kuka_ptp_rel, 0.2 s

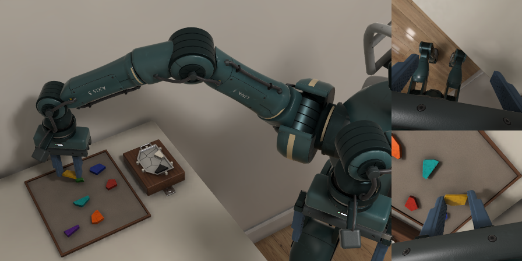R joints 146 33 125 73 14 63 -89, 314 -666 55, 1 -1 -100, 38 -93 1, 33. L joints 140 -4 -109 58 143 -100 59, 412 -59 275, 0 0 -100, 0 -100 0, 110. Torso joints 247. Base. Camera 956 -29 984, -66 -32 -68, -45 89 0

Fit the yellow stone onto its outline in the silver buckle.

R: PTP_REL {A1 2.45, A2 -5.99, A3 -5.65, A4 10.48, A5 4.85, A6 -2.65, A7 14.17}
R: GRIP(29.4)
L: PTP_REL {A1 -0.07, A2 -0.02, A3 -0.03, A4 -0.03, A5 -0.02, A6 0.02, A7 -0.03}
